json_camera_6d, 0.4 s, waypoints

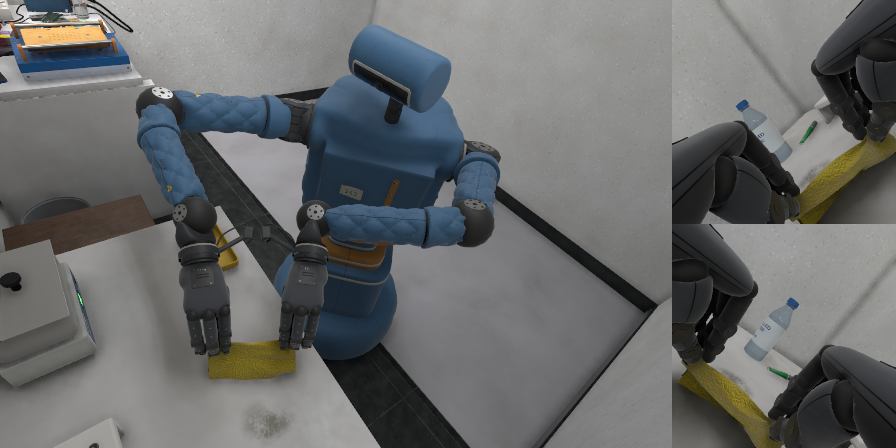R -192 199 602, 2 96 29, 34 27 -90, 0, tips 16 39 124, 24 51 125, 6 51 124, -13 47 121. L -82 201 626, -18 95 25, -7 -26 96, 0, tips 17 -38 123, 24 -51 125, 6 -48 123, -13 -48 121. Camera 1504, 17 -69 -70
{"right": {"position": [-0.192, 0.199, 0.602], "rotation": [0.940, -0.114, 0.321, 0.340, 0.272, -0.900], "gripper": 0.000, "thumb": [0.016, 0.039, 0.124], "index": [0.024, 0.051, 0.125], "middle": [0.006, 0.051, 0.124], "ring": [-0.013, 0.047, 0.121]}, "left": {"position": [-0.082, 0.201, 0.626], "rotation": [-0.982, -0.154, -0.112, -0.068, -0.264, 0.962], "gripper": 0.000, "thumb": [0.017, -0.038, 0.123], "index": [0.024, -0.051, 0.125], "middle": [0.006, -0.048, 0.123], "ring": [-0.013, -0.048, 0.121]}}

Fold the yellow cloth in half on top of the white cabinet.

{"right": {"position": [-0.203, 0.192, 0.658], "rotation": [0.937, -0.115, 0.329, 0.347, 0.233, -0.908], "gripper": 0.000, "thumb": [0.022, 0.074, 0.105], "index": [0.022, 0.029, 0.114], "middle": [0.006, 0.041, 0.119], "ring": [-0.012, 0.047, 0.121]}, "left": {"position": [-0.094, 0.193, 0.682], "rotation": [-0.983, -0.150, -0.106, -0.070, -0.225, 0.972], "gripper": 0.000, "thumb": [0.022, -0.073, 0.105], "index": [0.022, -0.027, 0.113], "middle": [0.006, -0.041, 0.119], "ring": [-0.013, -0.048, 0.121]}}
